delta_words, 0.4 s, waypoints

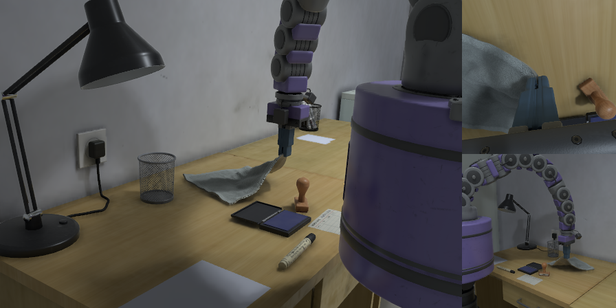R 152 314 1187, 0 100 0, 82 0 -58, 2. Camera 1172, 1 27 96, 100 -4 0

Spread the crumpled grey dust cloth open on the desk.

R right 38 down 16 near 15 tipnear 1 ccw 3 close 2
